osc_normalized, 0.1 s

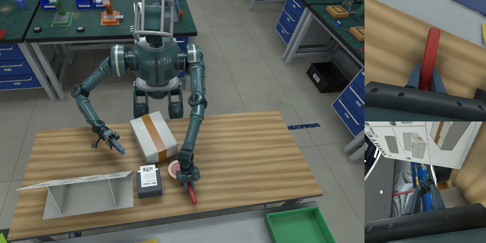R 540 -193 119, 75 66 -5, -3 -4 -100, 24. L 729 146 19, 44 11 -89, 23 -97 0, 22. Base. Camera 1172 9 1167, -61 10 -79, 9 99 5

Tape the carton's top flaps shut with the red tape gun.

[0.000, 0.000, 0.000, 0.000, 0.000, 0.000, 0.56, -0.011, 0.001, -0.003, 0.000, 0.000, 0.000, 1.00, 0.000, 0.000, 0.000]
